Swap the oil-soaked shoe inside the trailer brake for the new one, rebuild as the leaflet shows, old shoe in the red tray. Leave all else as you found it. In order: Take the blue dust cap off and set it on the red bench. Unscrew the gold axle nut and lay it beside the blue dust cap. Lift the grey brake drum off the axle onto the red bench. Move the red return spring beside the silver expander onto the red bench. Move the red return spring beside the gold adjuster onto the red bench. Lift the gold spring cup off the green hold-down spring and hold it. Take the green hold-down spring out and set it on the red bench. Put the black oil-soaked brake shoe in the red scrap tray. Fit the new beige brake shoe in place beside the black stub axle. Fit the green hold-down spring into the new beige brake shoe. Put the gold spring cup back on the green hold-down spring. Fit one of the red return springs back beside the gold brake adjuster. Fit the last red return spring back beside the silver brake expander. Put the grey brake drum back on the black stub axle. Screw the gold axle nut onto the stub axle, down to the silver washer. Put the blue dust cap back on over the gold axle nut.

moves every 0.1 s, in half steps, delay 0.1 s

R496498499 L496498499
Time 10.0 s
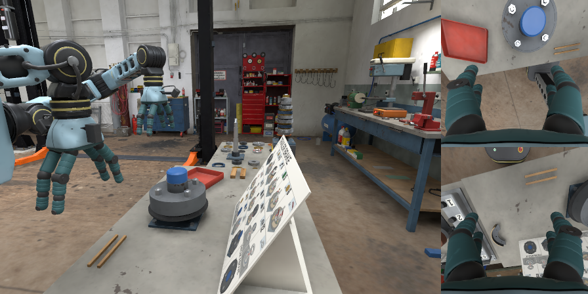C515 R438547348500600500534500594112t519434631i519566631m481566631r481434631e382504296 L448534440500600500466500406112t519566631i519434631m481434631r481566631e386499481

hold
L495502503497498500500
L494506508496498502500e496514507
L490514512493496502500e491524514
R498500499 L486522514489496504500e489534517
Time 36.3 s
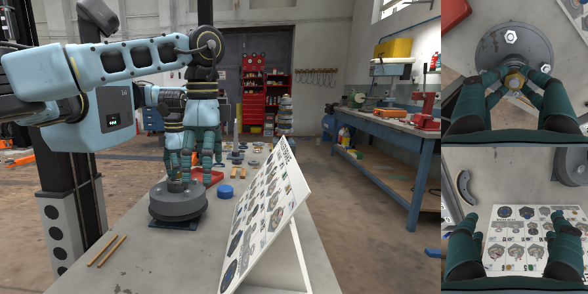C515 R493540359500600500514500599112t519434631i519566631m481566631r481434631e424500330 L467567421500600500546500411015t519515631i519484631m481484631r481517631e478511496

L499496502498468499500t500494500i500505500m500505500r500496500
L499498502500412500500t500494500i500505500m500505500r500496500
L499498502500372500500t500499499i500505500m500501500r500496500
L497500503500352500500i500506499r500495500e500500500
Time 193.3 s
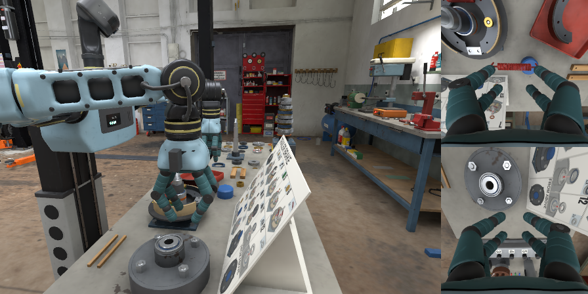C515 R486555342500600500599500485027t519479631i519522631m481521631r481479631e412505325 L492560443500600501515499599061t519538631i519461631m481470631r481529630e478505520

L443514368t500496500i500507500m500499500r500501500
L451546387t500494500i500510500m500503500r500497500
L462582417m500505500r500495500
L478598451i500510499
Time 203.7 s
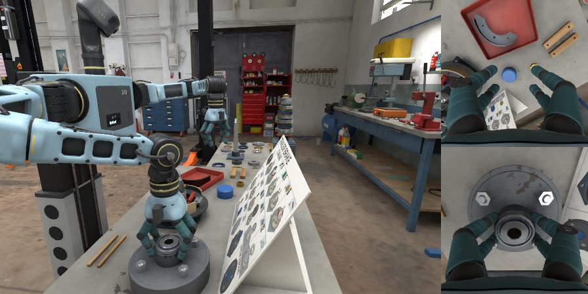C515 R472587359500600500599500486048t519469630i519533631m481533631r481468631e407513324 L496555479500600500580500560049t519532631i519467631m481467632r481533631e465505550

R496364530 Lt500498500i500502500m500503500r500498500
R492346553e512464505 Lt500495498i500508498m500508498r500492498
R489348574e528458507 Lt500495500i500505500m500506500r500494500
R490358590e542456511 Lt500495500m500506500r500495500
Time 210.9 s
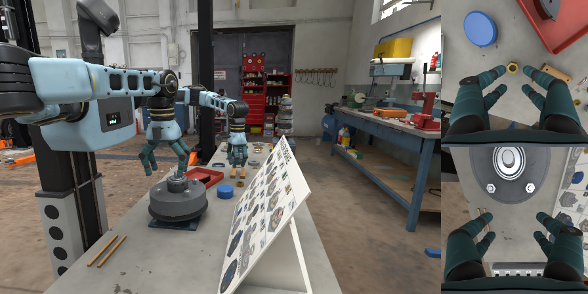C515 R465554393500600501599500486068t519458631i519542631m481542631r481458631e422500329 L518581481499600500464500593026t519521631i519479631m481479631r481521631e471514540

R487498355 L506562502500484497500e504528485
R487500355 Le504512493
R488502366
R490504386
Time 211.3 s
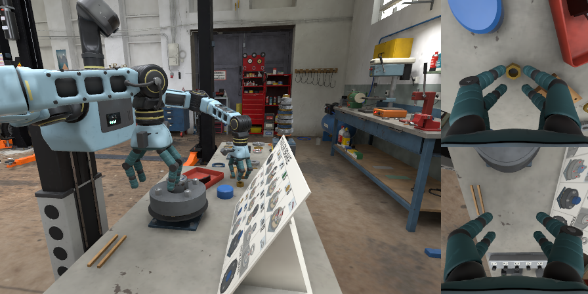C515 R463554371500600501599500486068t519458631i519542631m481542631r481458631e403505323 L521593482500600500450500587026t519521631i519479631m481479631r481521631e472519538

R493504417
R495502452
L499500502
hold
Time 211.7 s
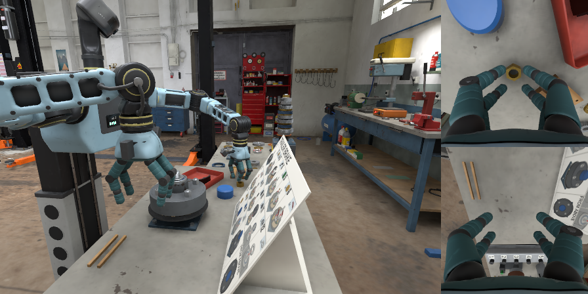C515 R462554356500600501599500486068t519458631i519542631m481542631r481458631e394509322 L521594481500600500450500587026t519521631i519479631m481479631r481521631e472519538

hold
hold
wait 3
L502500501
hold
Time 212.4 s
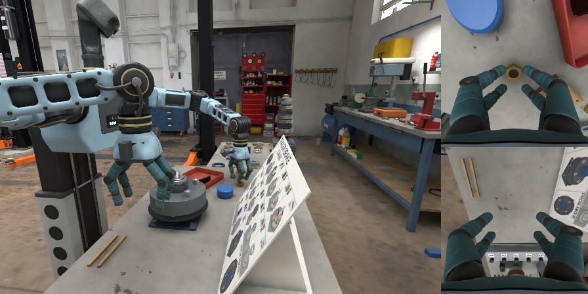C515 R462554355500600500599500486068t519458631i519542631m481542631r481458631e393509322 L521594481500600500450500587026t519521631i519479631m481479631r481521631e472519537

hold
hold
hold
L499516502500490500500
L500534500500484500500t500495500i500505500m500505500r500495500
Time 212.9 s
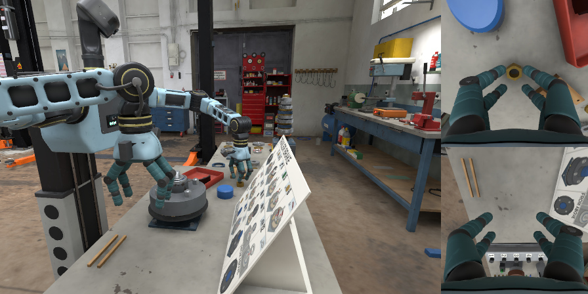C515 R462554355500600500599500486068t519458631i519542631m481542631r481458631e394509322 L521594481500600500450500587026t519521631i519479631m481479631r481521631e472519537

L500542500500484500500
L500538500t500495500
Lt500495500i500505500m500505500r500495500
L499512502t500495500i500505500m500505500r500495500
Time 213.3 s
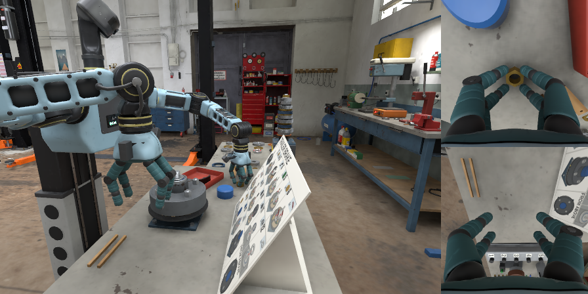C515 R462554355500600500599500486068t519458631i519542631m481542631r481458631e394509322 L521600481500600500444500583016t519516631i519483631m481483631r481516631e472522536

Lt500495500r500495500
Lt500495500i500505500m500505500r500495500
Lt500495500i500505500m500505500r500495500
Lt500495500i500499500m500505500r500499500
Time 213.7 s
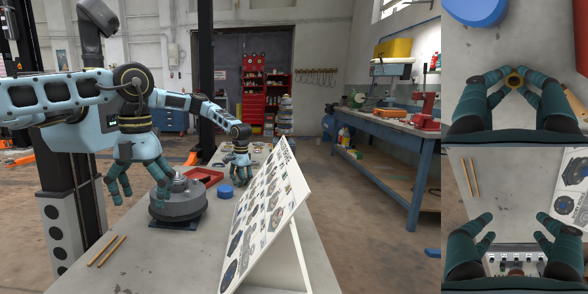C515 R462554355500600500599500486068t519458631i519542631m481542631r481458631e393509322 L521601481500600500443500583007t519511631i519488631m481488631r481512631e472522535

Lt500494500i500499500m500506500r500501500
Lm500507499
L497496500t500497499i500502499m500505499r500498499
L497474500500498500500t499494497i500510497m500509496r500490497
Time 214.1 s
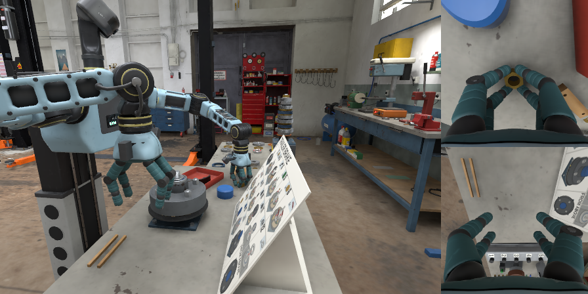C515 R462554355500600500599500486068t519458631i519542631m481542631r481458631e394509322 L522601481500600500444500583005t519508632i519486632m481490632r481512631e472522535

L493446496500494500500t499489494i500517493m500516492r500483493
L480412481500482500500t499486492i500521490m500521488r500480490
L464392462500468500500
L445388444500452500500e505456497
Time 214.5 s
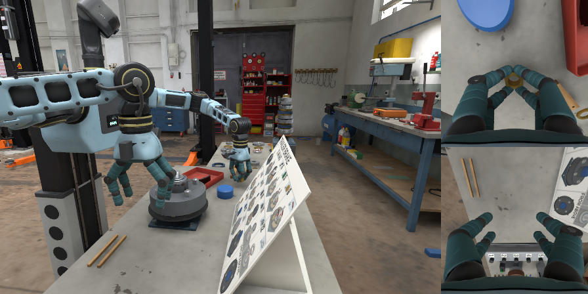C515 R462554355500600500599500486068t519458631i519542631m481542631r481458631e394509322 L520593480500600500440500580000t520505630i519490631m481492631r481508630e472520537

Re503496500 L432394429500440500500i500518491m500519490e509456486
L422404418500430500500e514462473
L416416410499424502500e517466467
L410424405499418502500
